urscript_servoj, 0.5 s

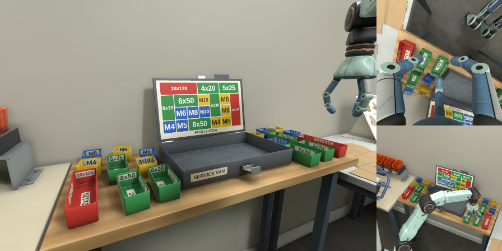R joints 44 23 70 8 80 -135, 397 -365 189, -1 0 -100, 0 100 0, 60, tips 0 -45 147, 30 17 147, -30 17 147. Torso joints 162. Base. Camera 81 280 268, 90 -38 -23, -39 -92 0
servoj([0.7694, 0.3952, 1.2271, 0.1353, 1.3890, -2.3585])
rq_move(148)
set_thumb([0.000, -0.045, 0.147])
set_index([0.030, 0.017, 0.147])
set_middle([-0.030, 0.017, 0.147])
set_torso([0.162])
set_base([0.000, 0.000, 0.0000])

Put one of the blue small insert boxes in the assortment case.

servoj([0.7687, 0.3991, 1.2224, 0.1350, 1.3908, -2.3576])
rq_move(217)
set_thumb([0.000, -0.021, 0.147])
set_index([0.015, 0.009, 0.147])
set_middle([-0.015, 0.009, 0.147])
set_base([0.088, -0.028, 0.0100])
